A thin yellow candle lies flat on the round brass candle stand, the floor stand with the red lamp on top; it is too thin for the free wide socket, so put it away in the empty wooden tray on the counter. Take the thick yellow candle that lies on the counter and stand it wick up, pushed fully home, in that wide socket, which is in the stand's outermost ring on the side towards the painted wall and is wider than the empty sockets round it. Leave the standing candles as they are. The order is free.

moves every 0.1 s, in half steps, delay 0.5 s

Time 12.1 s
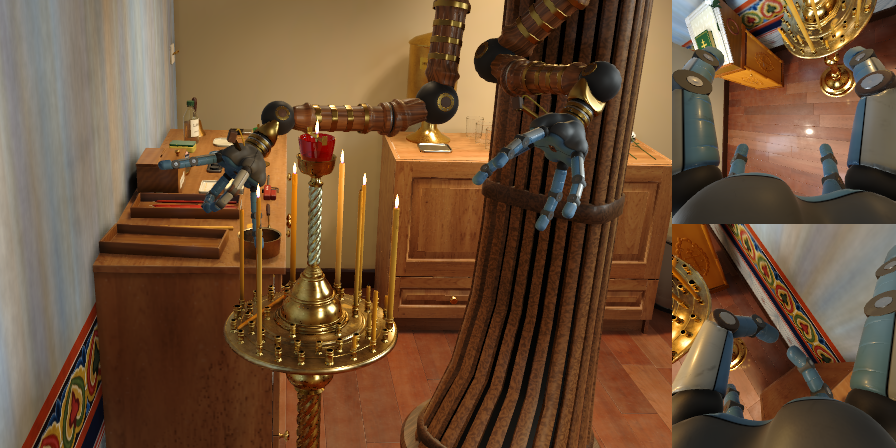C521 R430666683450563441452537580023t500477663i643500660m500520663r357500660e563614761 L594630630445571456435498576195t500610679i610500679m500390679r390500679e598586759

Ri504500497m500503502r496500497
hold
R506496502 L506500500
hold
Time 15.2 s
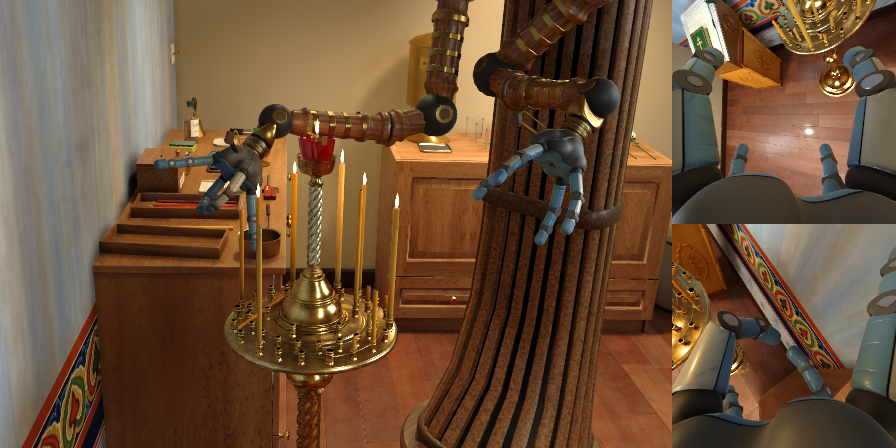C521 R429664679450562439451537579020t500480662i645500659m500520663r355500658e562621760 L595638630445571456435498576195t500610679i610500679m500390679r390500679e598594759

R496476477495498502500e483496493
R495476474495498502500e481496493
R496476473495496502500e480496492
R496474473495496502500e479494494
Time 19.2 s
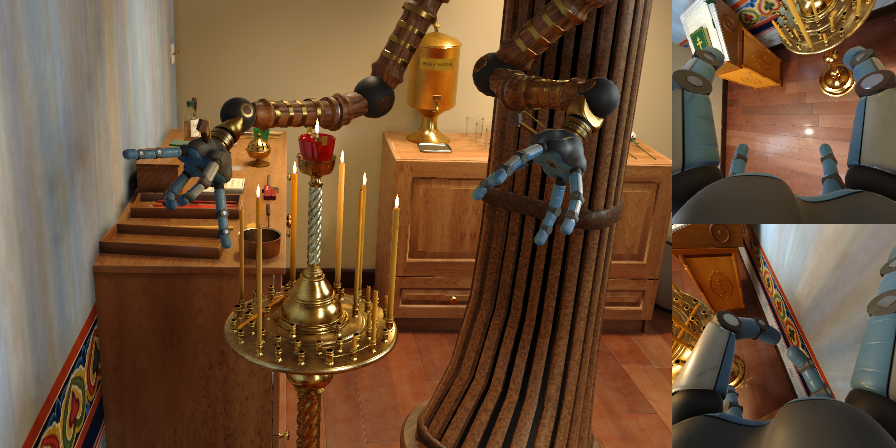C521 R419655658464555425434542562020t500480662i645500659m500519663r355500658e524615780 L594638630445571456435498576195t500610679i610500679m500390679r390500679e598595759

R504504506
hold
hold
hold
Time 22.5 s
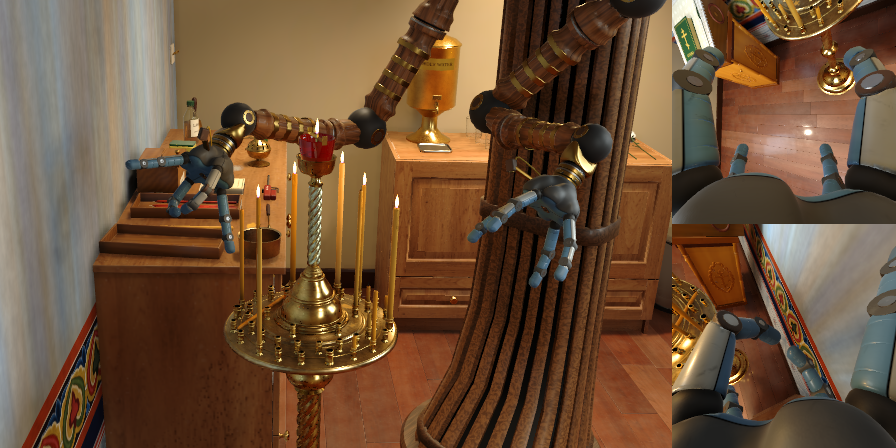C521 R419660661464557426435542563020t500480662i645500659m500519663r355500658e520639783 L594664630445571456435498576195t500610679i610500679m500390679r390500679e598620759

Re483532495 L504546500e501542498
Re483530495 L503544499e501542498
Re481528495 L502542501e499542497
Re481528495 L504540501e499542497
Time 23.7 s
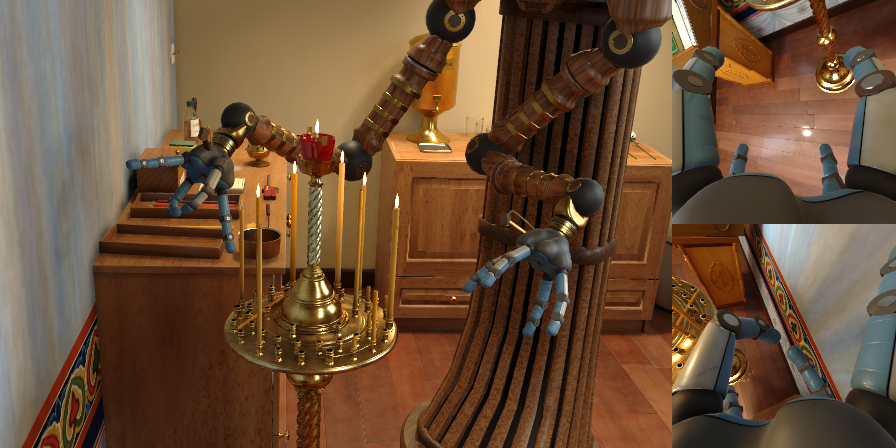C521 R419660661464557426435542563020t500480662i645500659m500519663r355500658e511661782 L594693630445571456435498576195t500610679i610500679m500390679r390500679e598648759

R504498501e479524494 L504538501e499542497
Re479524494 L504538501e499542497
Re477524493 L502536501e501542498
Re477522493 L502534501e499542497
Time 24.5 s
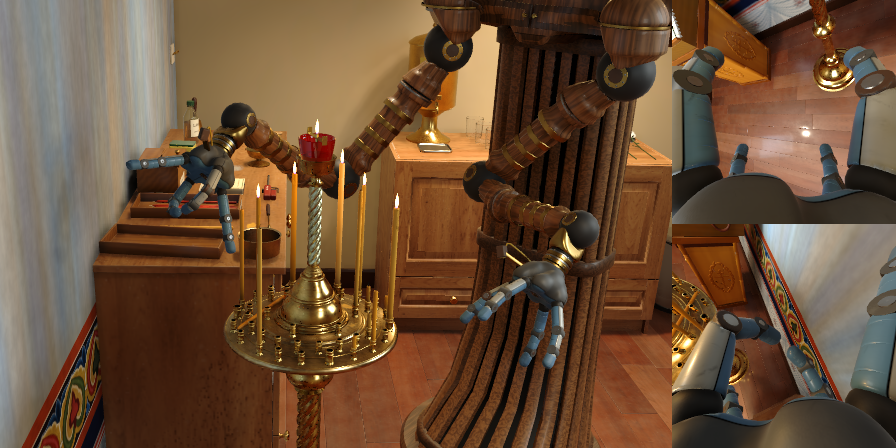C521 R420660662464557426435542563020t500480662i645500659m500519663r355500658e503674781 L594711630445571456435498576195t500610679i610500679m500390679r390500679e598666759

R504500500500498500500e487510495 L502524501e501524498
Re487510495 L502520501e499522497
Re489508496 L502518501e499520497
L504516501e501516498
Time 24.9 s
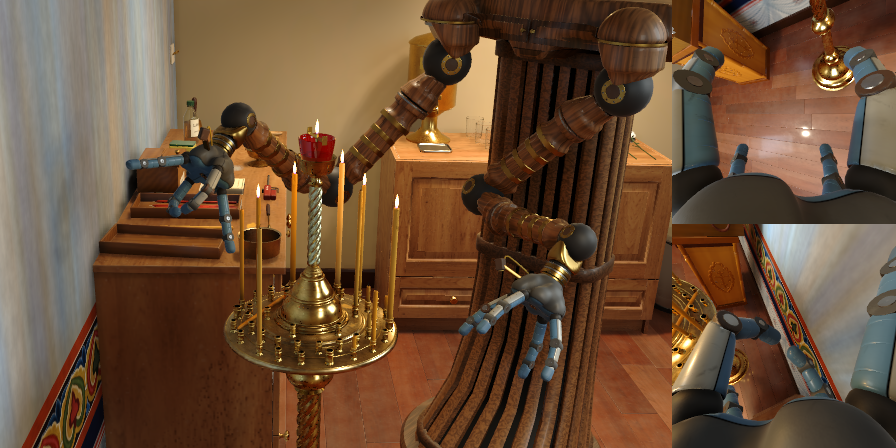C521 R419660662464557426435542564020t500480662i645500659m500519663r355500658e499679780 L595717630445571455435498576195t500610679i610500679m500390679r390500679e598674758

L504514501e501514498
L502512501e499510497
L503508499e499508497
L503504499e501506498
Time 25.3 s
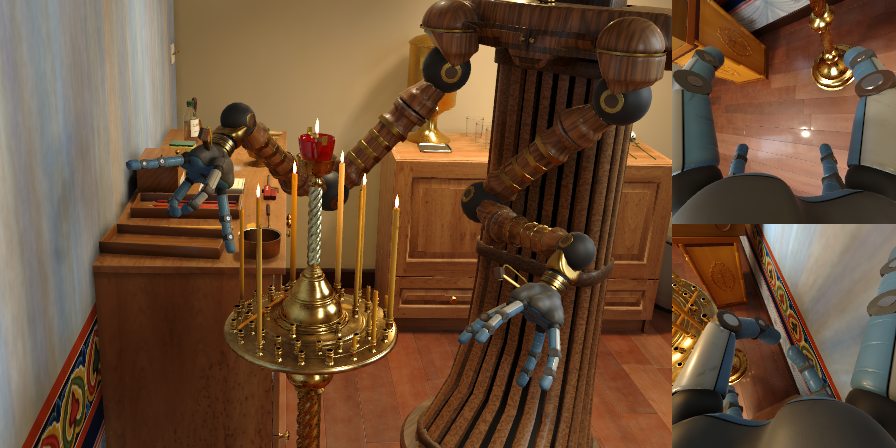C521 R420660662465557426435542563020t500480662i645500659m500519663r355500658e497681779 L594722630445571456435498576195t500610679i610500679m500390679r390500679e598679759

hold
hold
R503498493
R505500481499496502500
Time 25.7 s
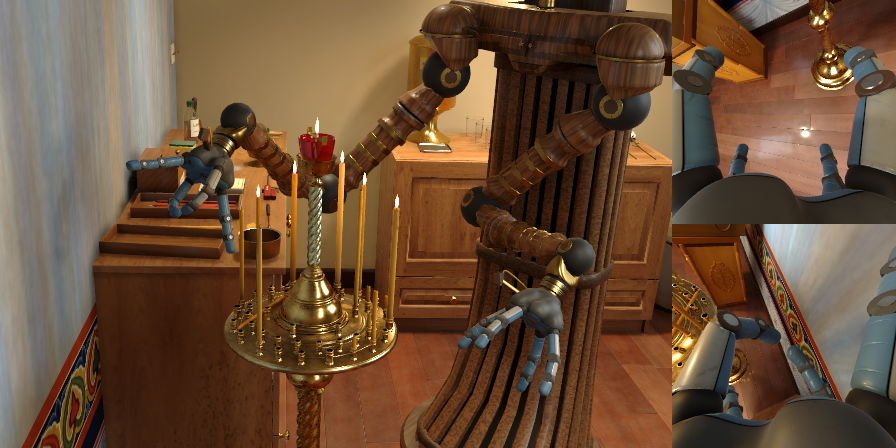C521 R420660662465557426435542563020t500480662i645500659m500519663r355500658e496682779 L595725630445571456435498576195t500610679i610500679m500390679r390500679e598681759

R510500465499492502500 L502502501
R511500451499488504500
R514500432497482503500
R516498420496480505500
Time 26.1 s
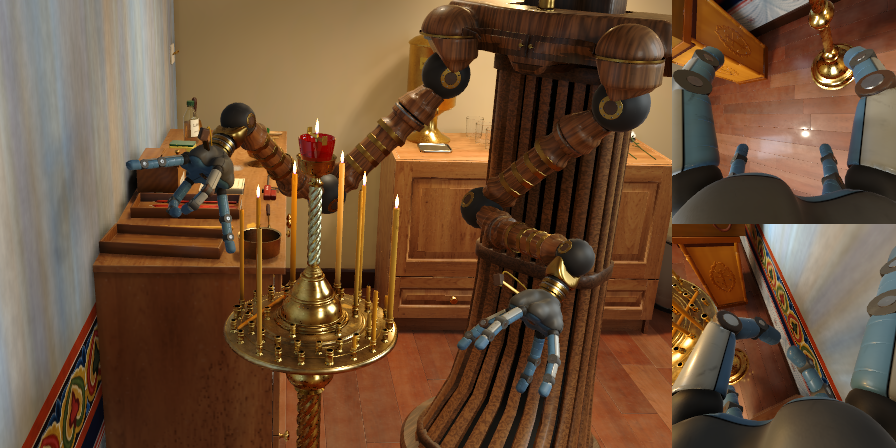C521 R420660661465557426435542563020t500480662i645500659m500519663r355500658e496682778 L595725630445571456435498576195t500610679i610500679m500390679r390500679e598681758

R517498414496480505500
R517498412494478504500e481466462
R519496413493476506500e479462460
R519494415493476506500e482460454
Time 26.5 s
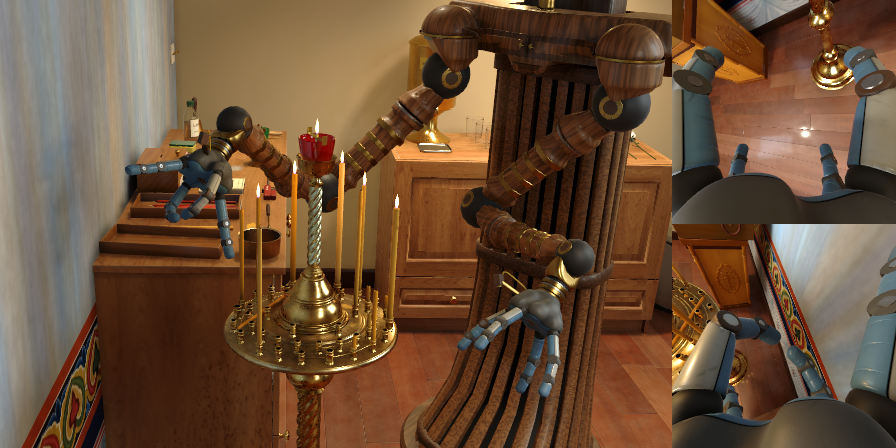C521 R421660650471556422428541556020t500480662i645500659m500519663r355500658e493679774 L594725630445571456435498576195t500610679i610500679m500390679r390500679e598681759

R519494413494478504500
R522494412494478504500
R526494413493476506500
R527496416493476506500
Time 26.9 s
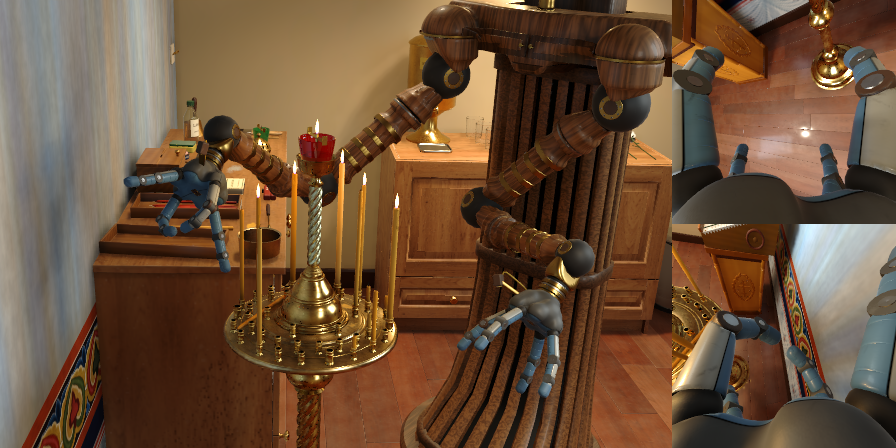C521 R425660630483553417418540542020t500480662i645500659m500519663r355500659e489672765 L594725630445571456435498576195t500610679i610500679m500390679r390500679e598681759

R529498415495478507500
R533498416495478507500
R537500418494478504500
R536502420494478504500
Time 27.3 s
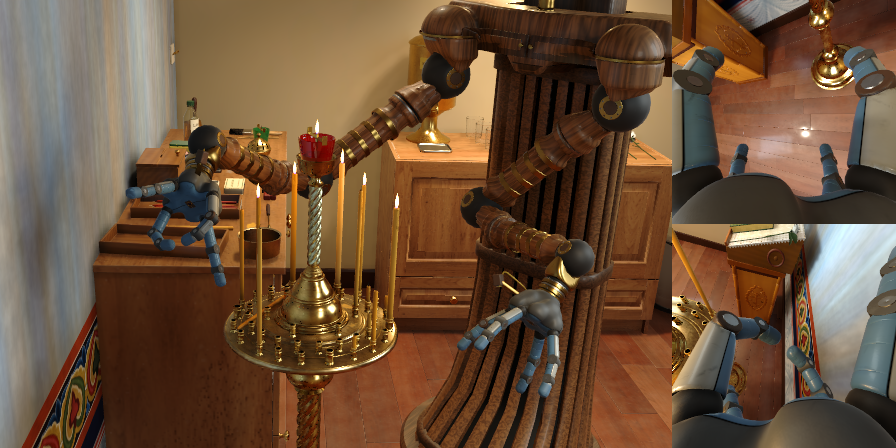C521 R429660611497549413411538525020t500480662i645500659m500519663r355500659e487662753 L594725630445571455435498576195t500610679i610500679m500390679r390500679e598681759

R538506425496480505500
R536510435496484505500
R534514453497488503500
R530516469499492504500
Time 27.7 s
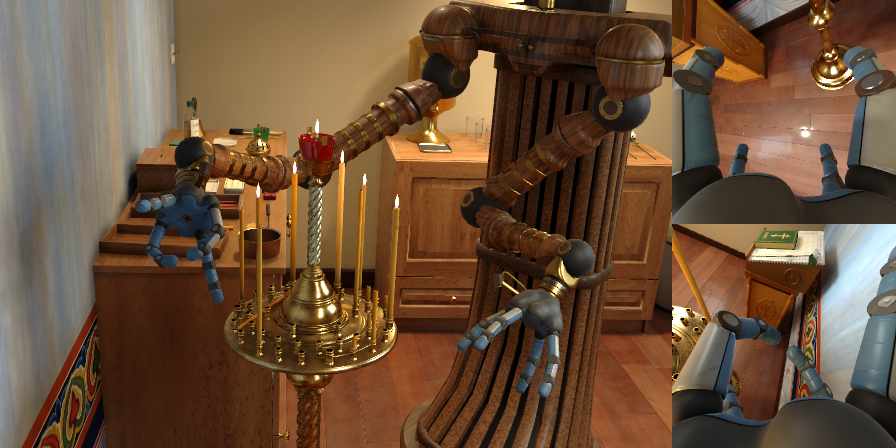C521 R436660592511546412407536507020t500480662i645500659m500519663r355500659e488651737 L594725630445571455435498576195t500610679i610500679m500390679r390500679e598681759

R522516483
R517514494
R513510501500500500500
R507504503
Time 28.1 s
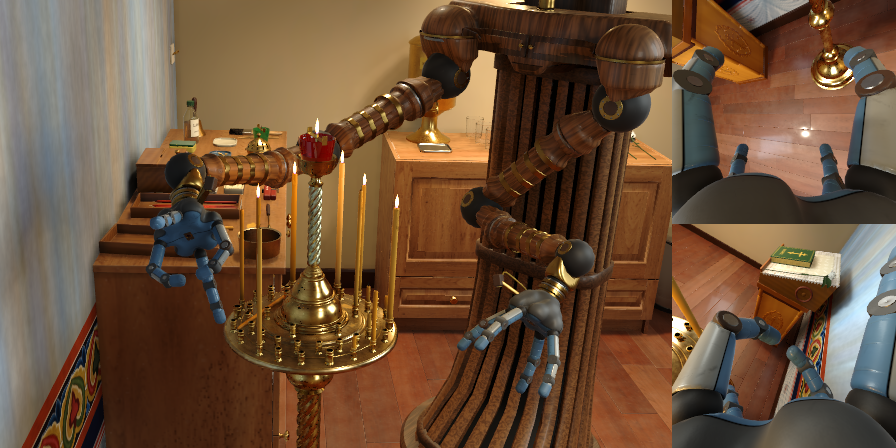C521 R443663578522544413406533493020t500480662i645500659m500519663r355500659e492637722 L595725630445571456435498576195t500610679i610500679m500390679r390500679e598681759

R506500502
hold
hold
hold
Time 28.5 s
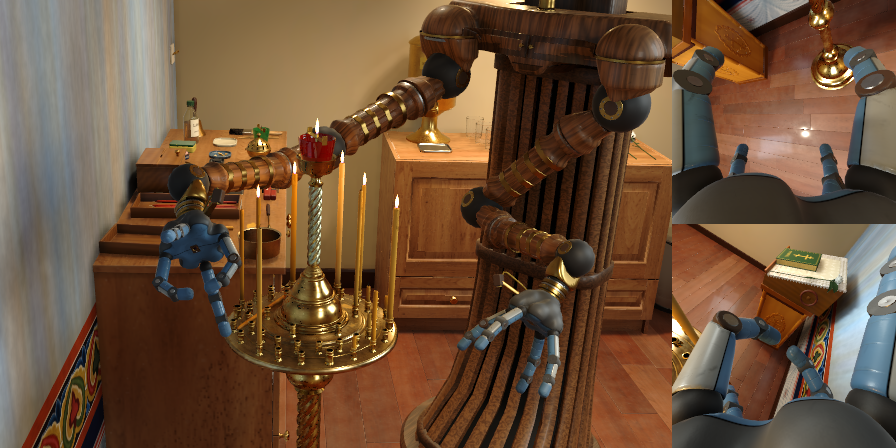C521 R447666575523544413406532492020t500480662i645500659m500519663r355500659e495636719 L595725630445571456435498576195t500610679i610500679m500390679r390500679e598681759

hold
R505496504
R506496507
hold
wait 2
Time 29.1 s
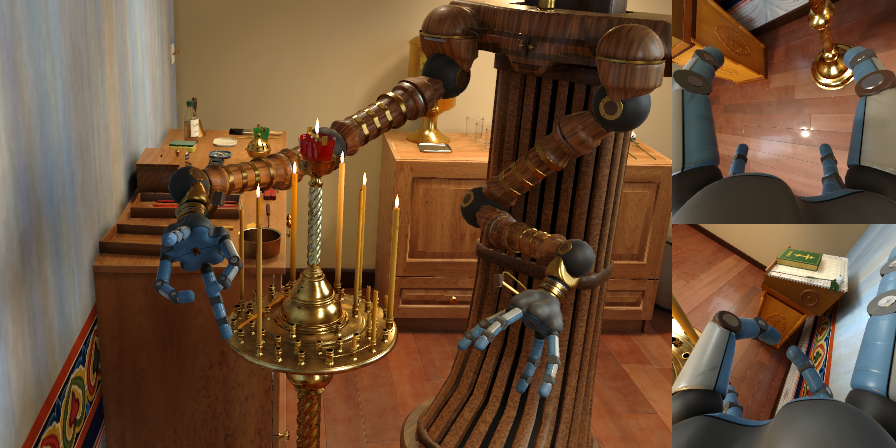C521 R447667575523544413406532492020t500480662i645500659m500519663r355500659e495636719 L595725630445571456435498576195t500610679i610500679m500390679r390500679e598681759

R510498506
R515500512
R514502514
R513498511e494508510
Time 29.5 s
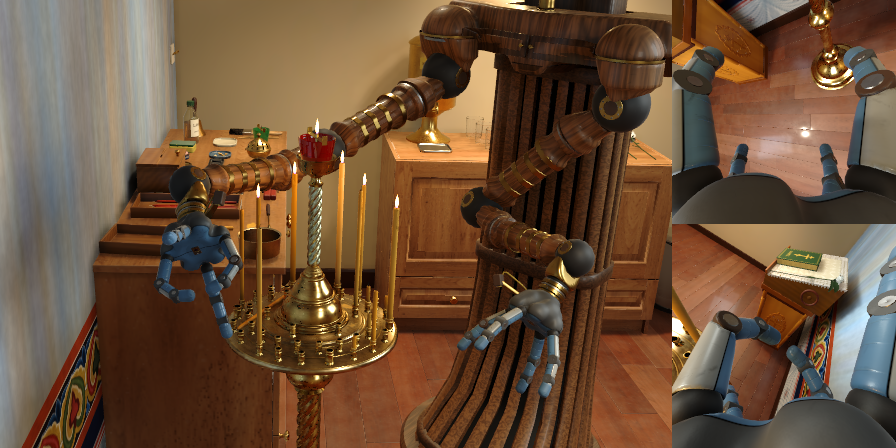C521 R447667575523544413406532492020t500480662i645500659m500519663r355500659e495637720 L594725630445571456435498576195t500610679i610500679m500390679r390500679e598681759

R511498511
R506496511
R509498510
R507498509
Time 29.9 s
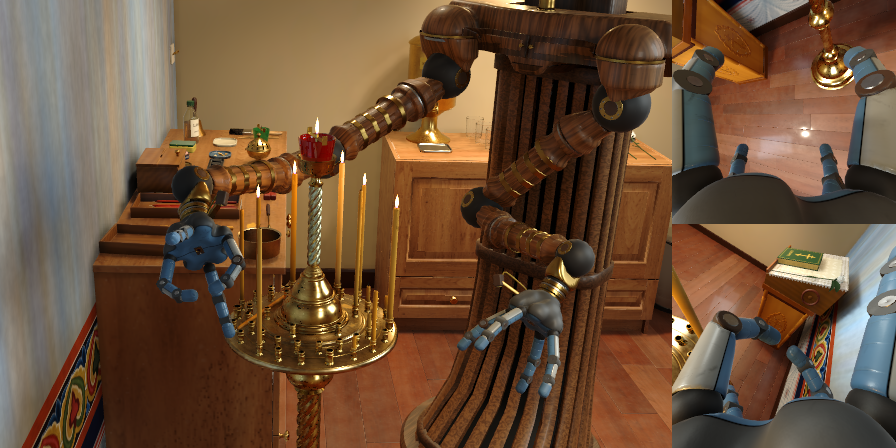C521 R448667577523544413406532492020t500480662i645500659m500519663r355500659e494642723 L594725630445571456435498576195t500610679i610500679m500390679r390500679e598681759

R507498509r498499498
R509496510r497499497
R510496508
R510498506r496498496
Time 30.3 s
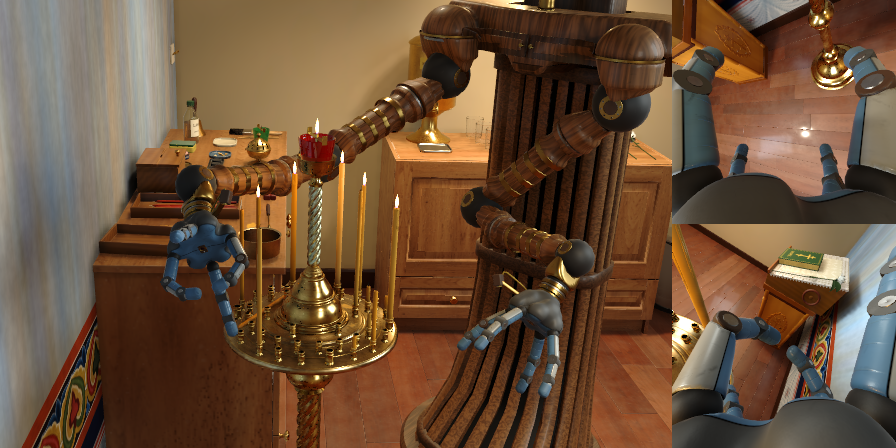C521 R449667579522544413406532492020t500480662i645500659m500519663r356501659e493645726 L594725630445571456435498576195t500610679i610500679m500390679r390500679e598681759

hold
Rr496498496
Rr496498495
hold
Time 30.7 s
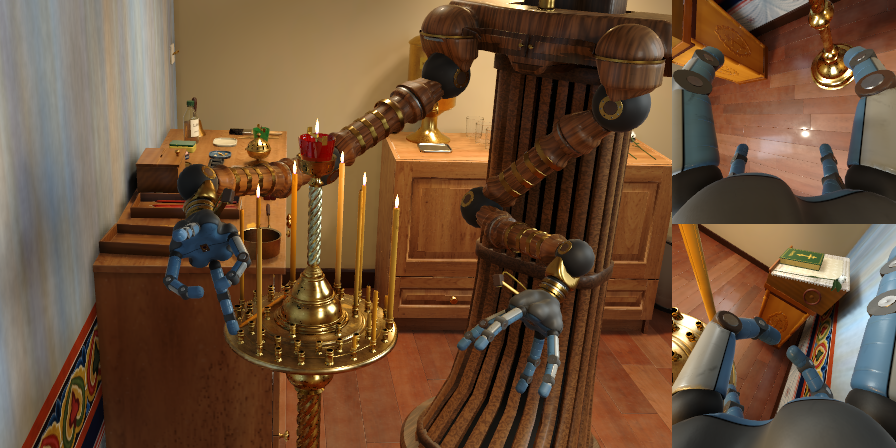C521 R450667580523544413406532492020t500480662i645500659m500519663r356501659e493647728 L594725630445571456435498576195t500610679i610500679m500390679r390500679e598681759

Rr495498495
R505496504r495498494
R507496509r495498494
R508498512r494499493
R508498512r494500493
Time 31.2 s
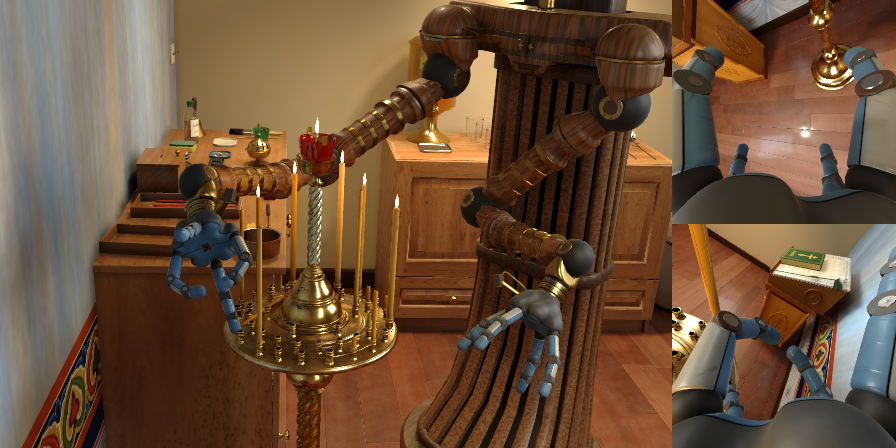C521 R451667581523544413406532491020t500480662i645500659m500519663r355500659e493648729 L594725630445571456435498576195t500610679i610500679m500390679r390500679e598681759

R508496512r497501497
R508498512
R509498510
R509498510r497501498
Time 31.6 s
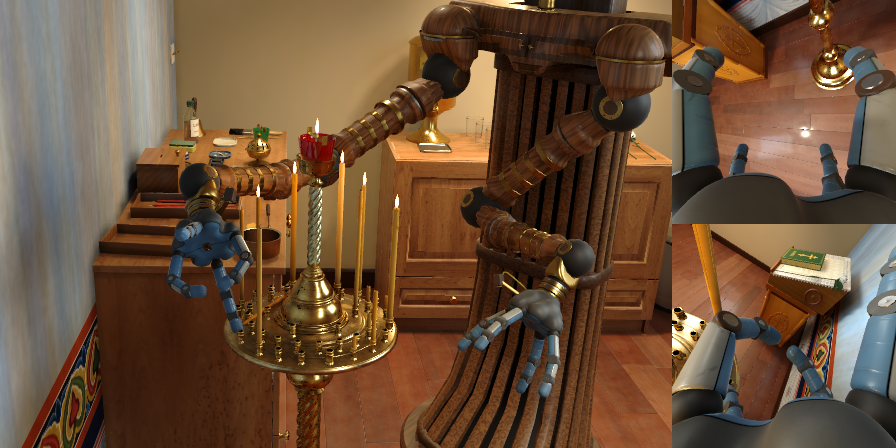C521 R451667582523544413406532492020t500480662i645500659m500519663r355499658e492650730 L595725630445571456435498576195t500610679i610500679m500390679r390500679e598681759

R507496509
R505498509r498500498
R506498507r500501500
Rr501500501
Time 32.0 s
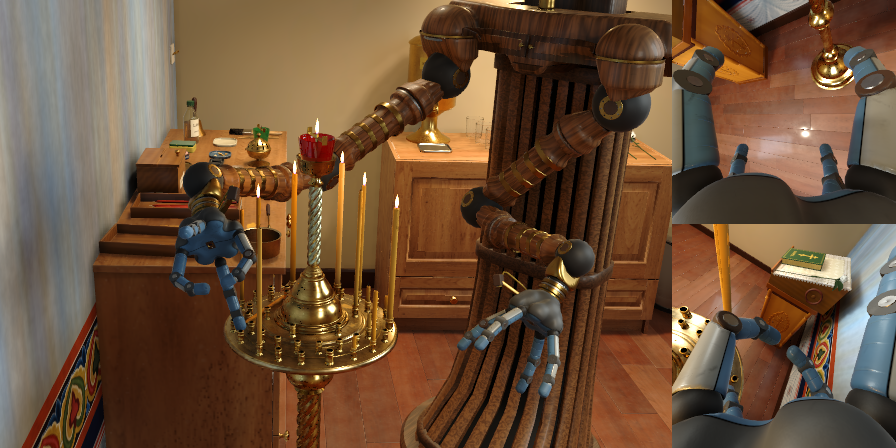C521 R452667584523544413406532492020t500480662i645500659m500519663r355499659e492653733 L594725630445571456435498576195t500610679i610500679m500390679r390500679e598681759

Rr501500501
hold
hold
hold
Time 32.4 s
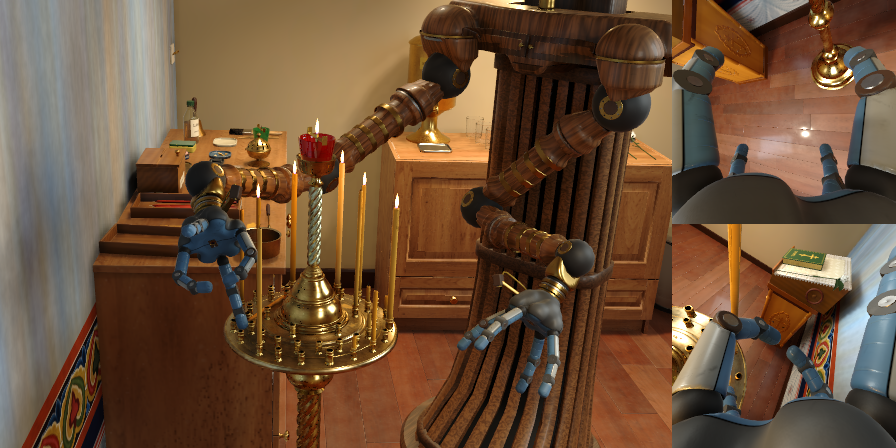C521 R453667586523544413406532492020t500480662i645500659m500519663r353500656e492655734 L594725630445571456435498576195t500610679i610500679m500390679r390500679e598681759

R503498499
R503498497
hold
hold
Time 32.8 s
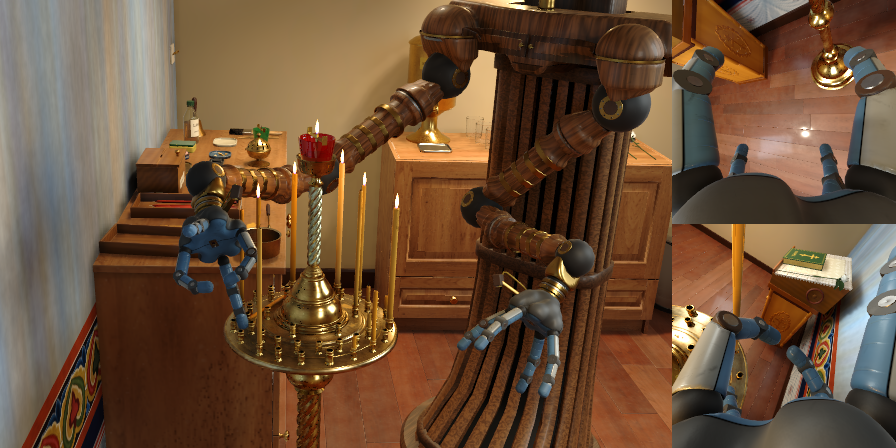C521 R453667586523544413406532492020t500480662i645500659m500519663r354500657e492655734 L594725630445571456435498576195t500610679i610500679m500390679r390500679e598681759

hold
hold
R501496498
R500494496
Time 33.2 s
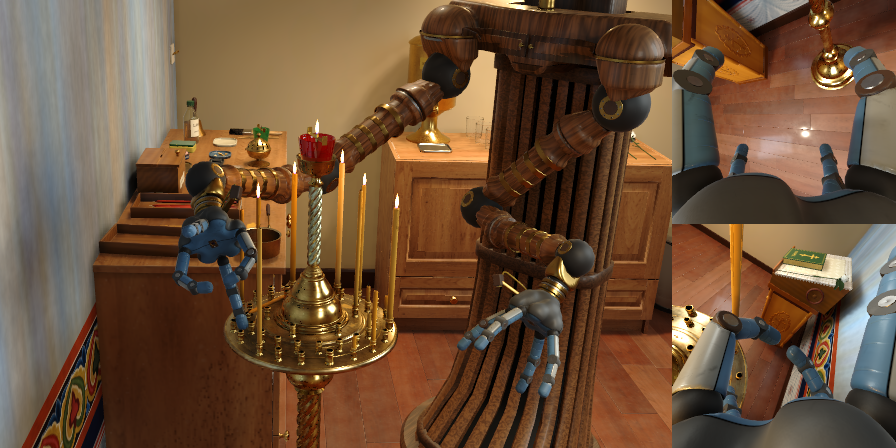C521 R453667586523544413406533492020t500480662i645500659m500519663r354500657e492654734 L594725630445571456435498576195t500610679i610500679m500390679r390500679e598681759

R497488492
R490480494
R476468506500502500500
R466462521501506498500
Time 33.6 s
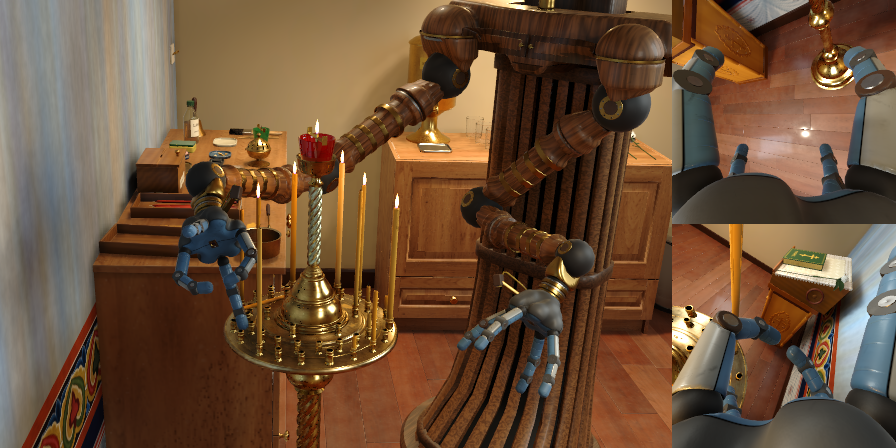C521 R453667585523544413406533492020t500480662i645500659m500519663r354500657e492654734 L594725630445571456435498576195t500610679i610500679m500390679r390500679e598681759

R455466544500512494500
R449472564499516491500
R449488579497518490500e481536559
R455500587499516491500e486544568
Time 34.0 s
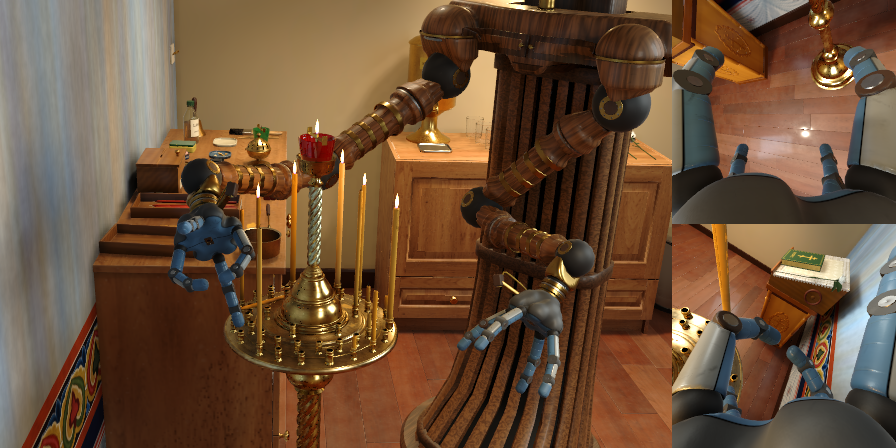C521 R449663584522544413406533492020t500480662i645500659m500519663r354500657e491650732 L595725630445571456435498576195t500610679i610500679m500390679r390500679e598681759

R465516594499516491500e497554568
R476526594499514491500e510562568
R489536594498512493500e518566568
R499544594498510493500
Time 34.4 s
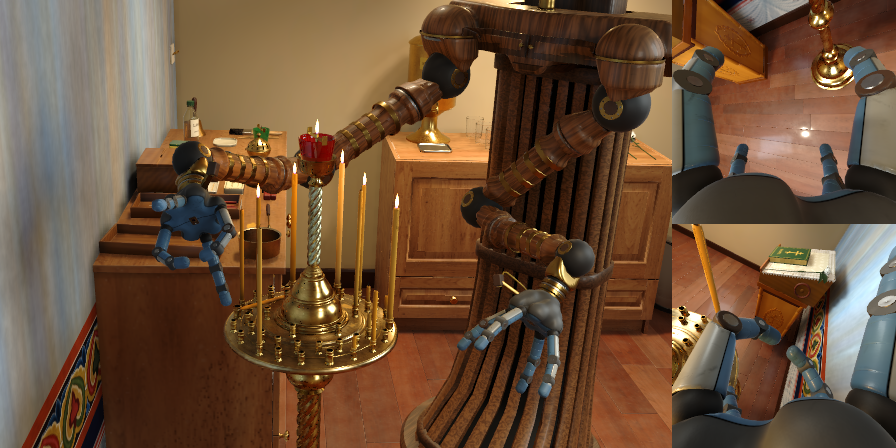C521 R438658597515542411408538503020t500480662i645500659m500519663r354500657e487655742 L594725630445571456436498576195t500610679i610500679m500390679r390500679e598681759

R511548592498510493500
R520550592500510494500
R530550587500508494500
R540550583500508494500
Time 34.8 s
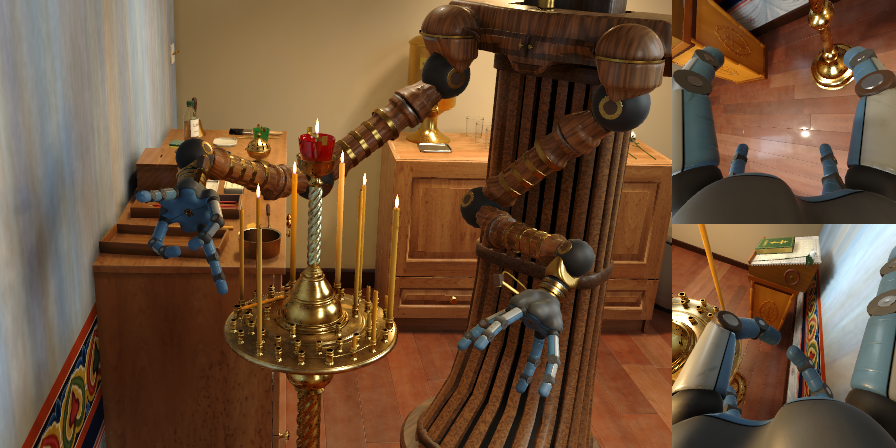C521 R431664618507541409411544513020t500480662i645500659m500519663r354500657e489669758 L595725630445571456435498576195t500610679i610500679m500390679r390500679e598681759

R551552578500508496500e572566552
R561550574500508496500
R570544567500506494500
R580542559500506494500
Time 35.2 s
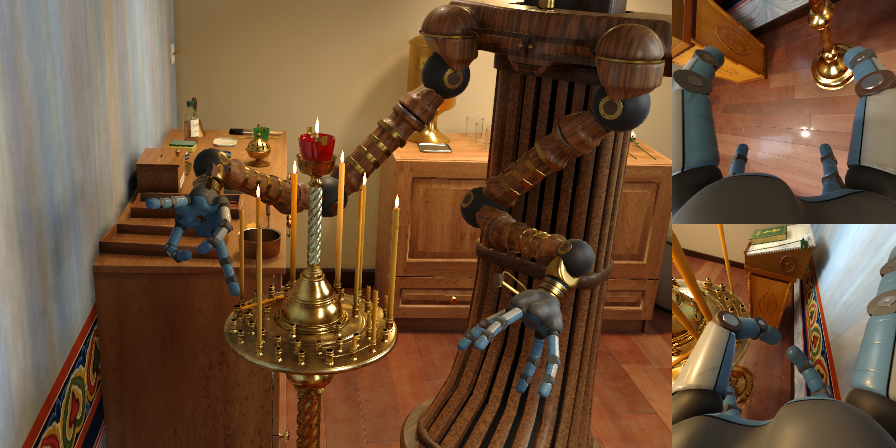C521 R434674638501540408415548520020t500480662i645500659m500519663r354500657e500685772 L594725630445571456436498576195t500610679i610500679m500390679r390500679e598681759

R586540553500506496500
R593536548501506496500
R597532543502506494500
R601528538500506496500
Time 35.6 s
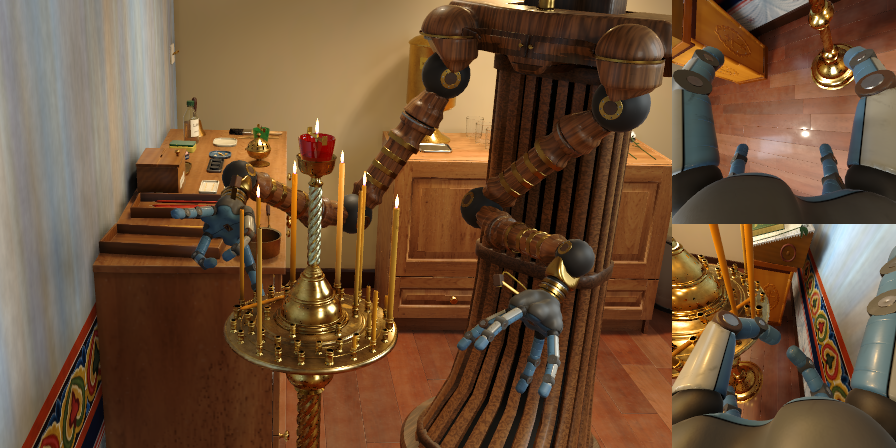C521 R446685655496540408418551525020t500480662i645500659m500519663r354500657e519700783 L595725630445571456436498576195t500610679i610500679m500390679r390500679e598681759

R603526532500506496500
R604524530501504496500
R599520526501504496500
R591518521501504496500
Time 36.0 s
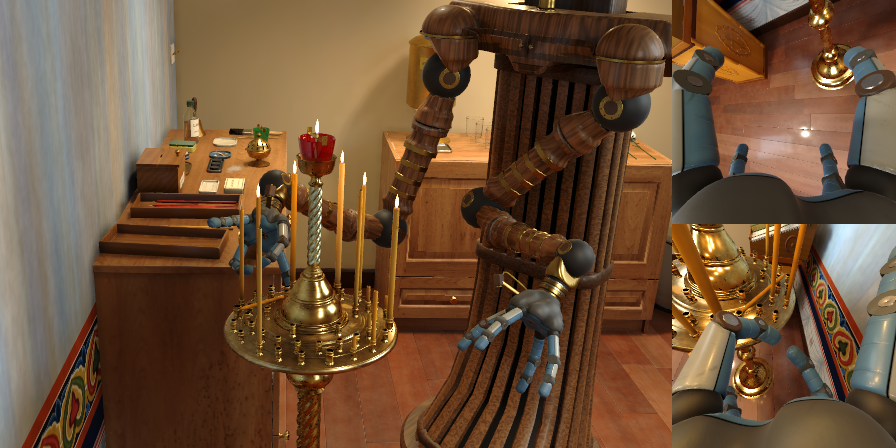C521 R465693666492540409422554530020t500480662i645500659m500519663r354500657e545710787 L595725630445571456435498576195t500610679i610500679m500390679r390500679e598681759

R568514514501502496500e584494499
R544508509501502498500
R520504504
R508502501
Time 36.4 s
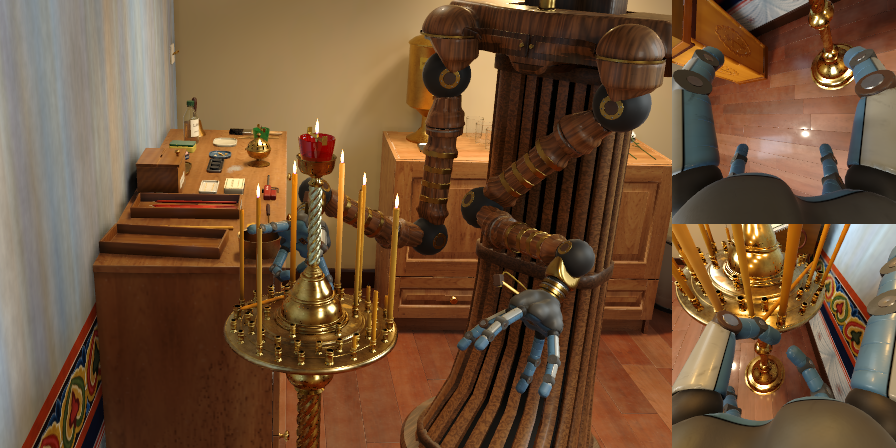C521 R486698673488540409425556534020t500480662i645500659m500519663r354500657e574714788 L595725630445571456435498576195t500610679i610500679m500390679r390500679e598681759

hold
hold
R504500495498500499500
R503502486498502499500
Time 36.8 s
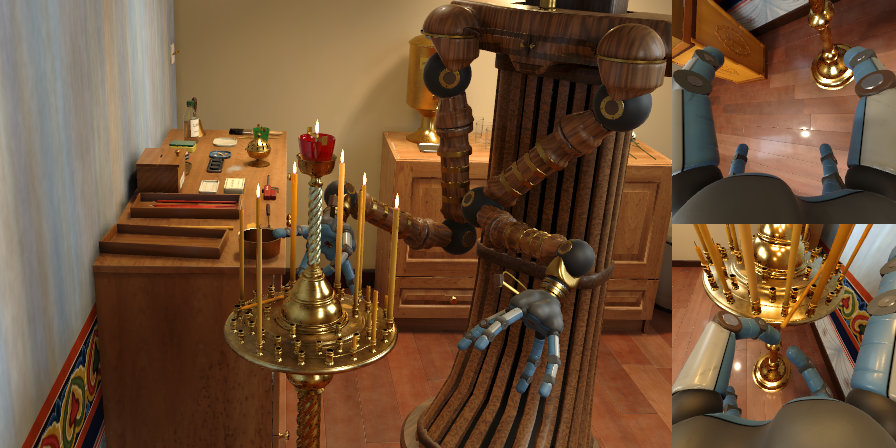C521 R496700675487540409426557536020t500480662i645500659m500519663r354500657e588712788 L595725630445571456435498576195t500610679i610500679m500390679r390500679e598681759

R503504477498506499500
R502506473496508500500
R503508471496510500500
R500506474496508499500
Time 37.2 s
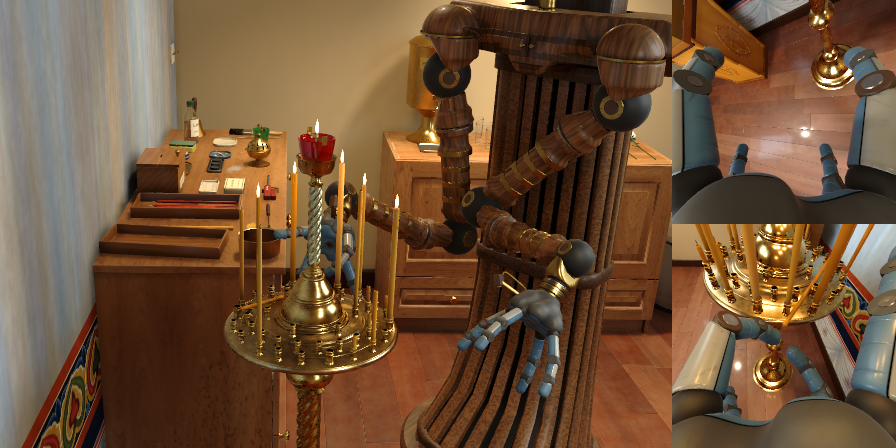C521 R496700675487540409427558536020t500480662i645500659m500519663r354500657e588712788 L595725630445571456435498576195t500610679i610500679m500390679r390500679e598681759

R497502480
R498500484499502502500
R496500488499502502500
R495500490
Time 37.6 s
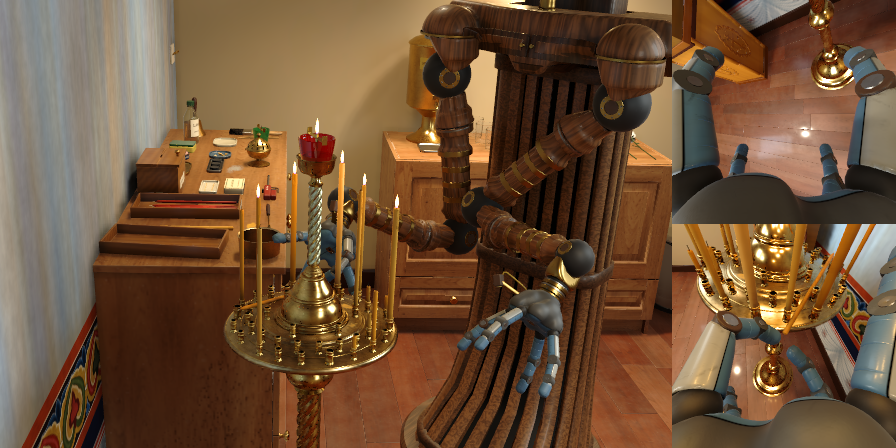C521 R496702669483538409429559538020t500480662i645500659m500519663r354500657e589712788 L595725630445571456435498576195t500610679i610500679m500390679r390500679e598681759

R497500490
R500500494
R501498498
hold
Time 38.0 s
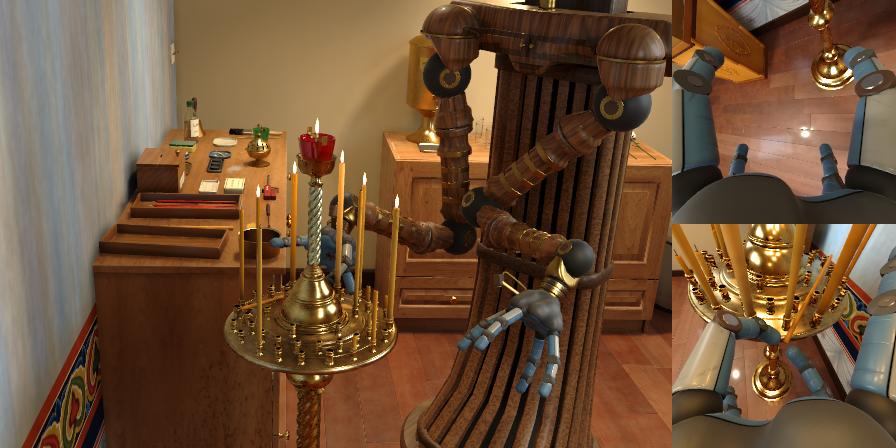C521 R495702665481537409430559539020t500480662i645500659m500519663r354500657e587712787 L595725630445571456435498576195t500610679i610500679m500390679r390500679e598681759

Rt500502500m500498500
Rt500504500m500495500
Rt500505500
Rt500505500m500495500
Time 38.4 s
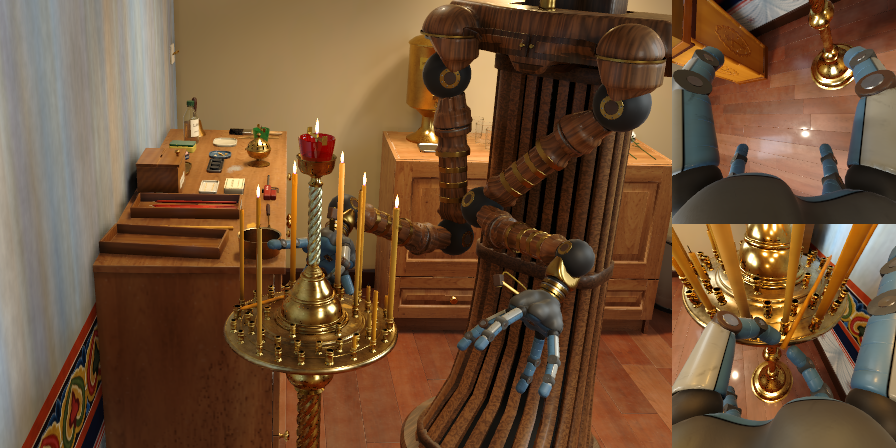C521 R494702663481537409430559539020t500480662i645500659m500519663r354500657e585713787 L595725630445571456435498576195t500610679i610500679m500390679r390500679e598681759

Rt500505500m500495500
Rt500502500m500495500
Rt500499500m500495500
Rt500503497i500500499m500496496r502500502
Rt500507495i496500503m500492493r507500506
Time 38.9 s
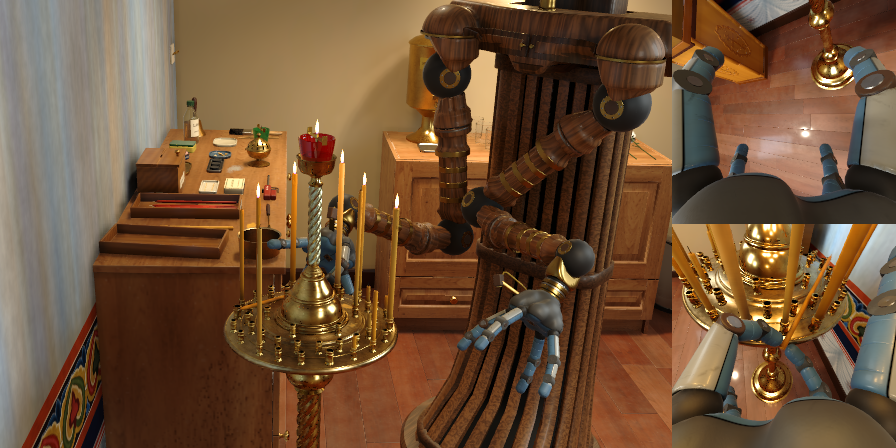C521 R494702663481537409430559539010t500486663i645500659m500515663r354500657e585713787 L595725630445571456435498576195t500610679i610500679m500390679r390500679e598681759

Rt500509494i493500506m500491492
Rt500506496i493500506m500493494r508500506
Rt500506496i494500504m500491494r508500506
Rt500507495i495500504m500490492r508500506
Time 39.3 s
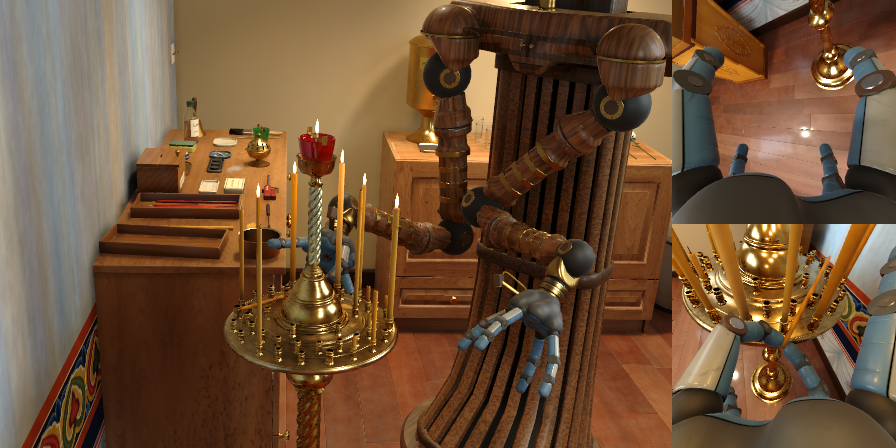C521 R494702664480537409430560539005t500486663i644500659m500511663r354500658e585713787 L594725630445571456435498576195t500610679i610500679m500390679r390500679e598681759

Rt500508494i495500503m500489491r508500505
Ri494500504r508500505
Rr508500505
R504496501i495500503m500489492r508500505
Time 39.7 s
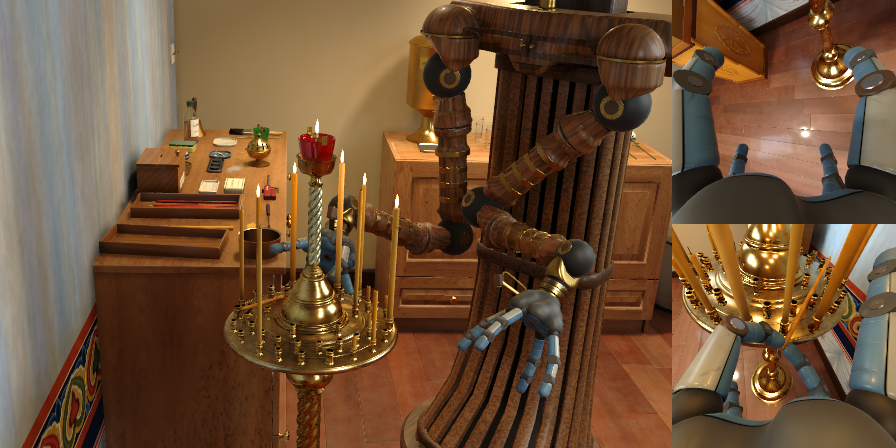C521 R494702663481537409430560539003t500488662i634500668m500511662r364500665e585713787 L595725630445571456435498576195t500610679i610500679m500390679r390500679e598681759

R504492501
R506486502t500506496i498500501m500491494
R507480505t500505496i498500501m500492494
R506476507497498501500t500502498i498500501m500496497r502500500
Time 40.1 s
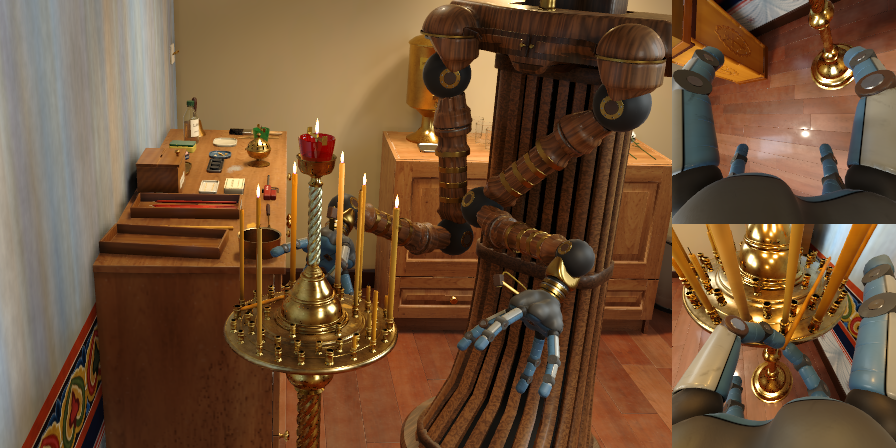C521 R494702663481537409430560539003t500488662i627500672m500511661r374500672e585713787 L595725630445571456435498576195t500610679i610500679m500390679r390500679e598681759

R505474509t500503497m500494496r501500500
R506474513496496500500t500503498i498500501m500496497r502500501
R506474517494494500500r504500501
R504480517494494500500r503500501
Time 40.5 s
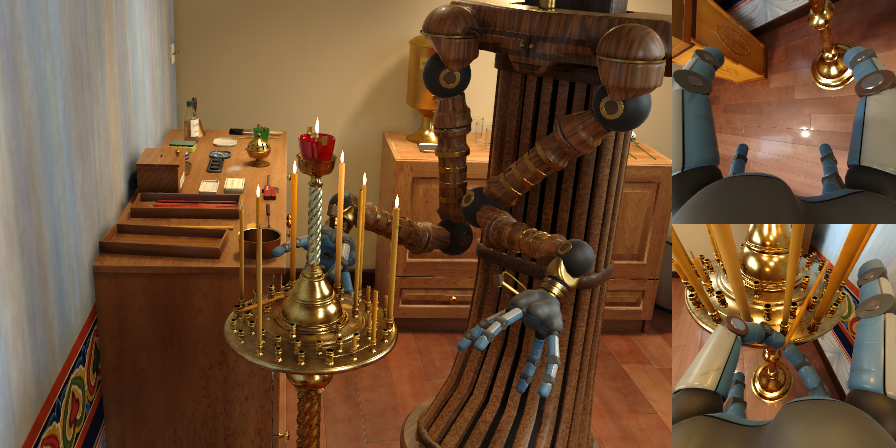C521 R494700664481537409430560539003t500489662i624500674m500511662r379500675e585713787 L594725630445571456435498576195t500610679i610500679m500390679r390500679e598681759

R502486512i499500500r502500501
hold
Ri498500501
Ri497500501
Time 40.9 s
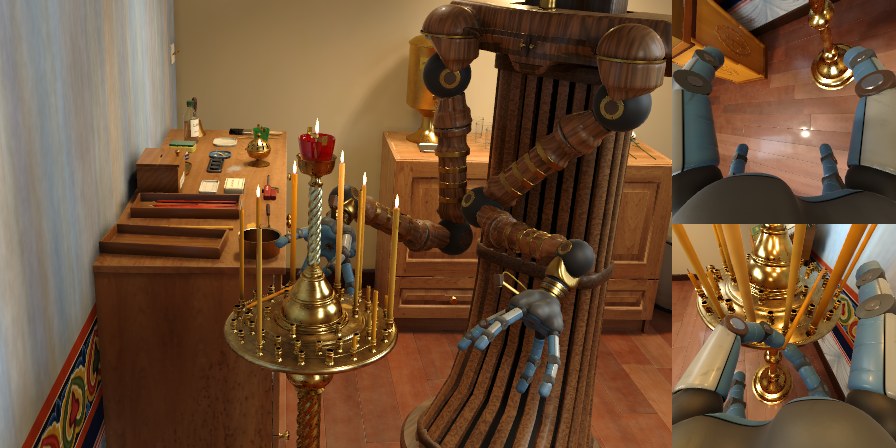C521 R495694666483534407429561535004t500488662i622500675m500512662r382500676e585713788 L595725630445571456435498576195t500610679i610500679m500390679r390500679e598681759

hold
hold
Ri498500501m500496498
hold
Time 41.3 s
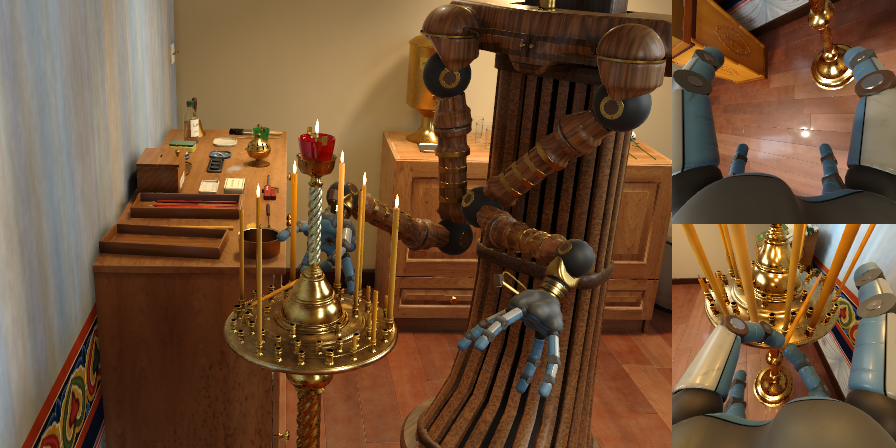C521 R495693668485533407428561533004t500488662i619500676m500512662r384500677e584713788 L595725630445571456435498576195t500610679i610500679m500390679r390500679e598681759

hold
R500498500
hold
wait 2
R503496503497500501500t500505497m501493496
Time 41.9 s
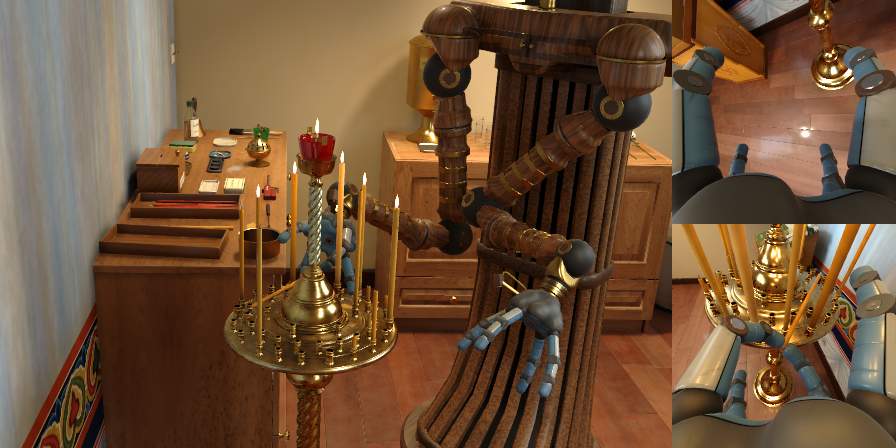C521 R495693668485532407428561533004t500488662i616500677m500512662r384500677e584713788 L595725630445571456435498576195t500610679i610500679m500390679r390500679e598681759

R504494506496500500500t500505496m501493495
R505492509493500497500
R506490513491500494500t500506496m500493495
R508488518490498494500
R511488521488496493500
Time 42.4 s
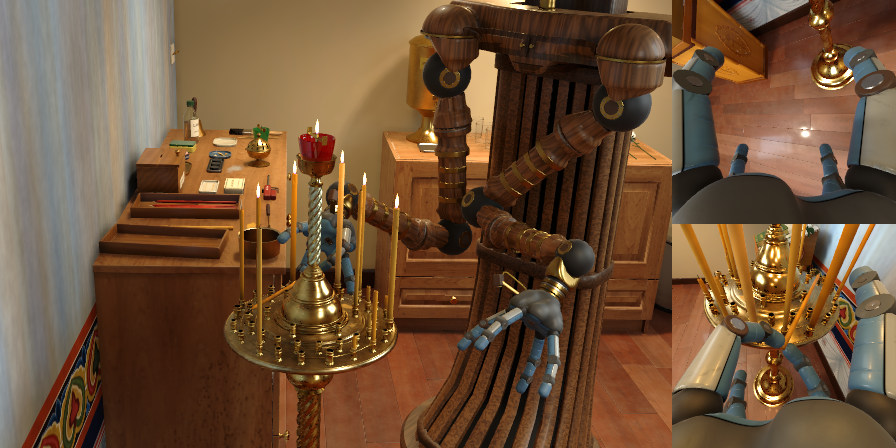C521 R495693668485532406428561533004t500488662i616500677m500512662r384500677e585713788 L595725630445571456435498576195t500610679i610500679m500390679r390500679e598681759

R511488526486496492500
R509488527486496492500
R507492520489496496500t500506495m500490494
R506494513493496497500t500508494m500489492
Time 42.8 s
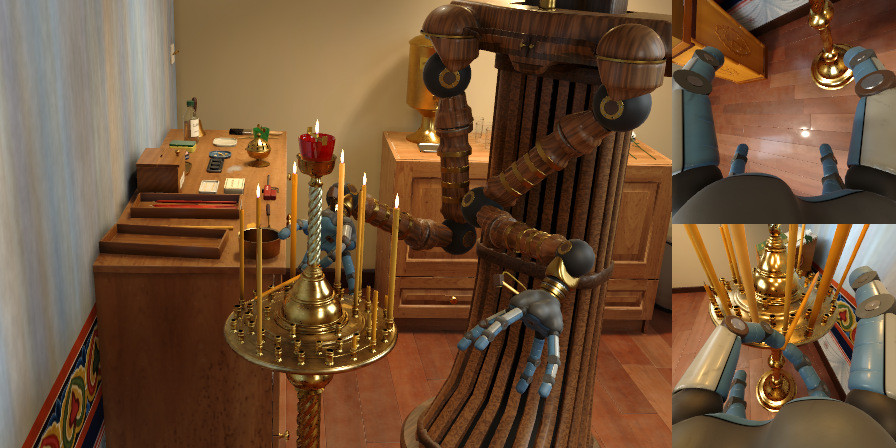C521 R496691671486526405430566529003t500489662i616500677m500512662r384500677e588712788 L595725630445571456435498576195t500610679i610500679m500390679r390500679e598681759

Rt500507495i499500500m501490493r501500500
Rt500505496m501493495
hold
hold
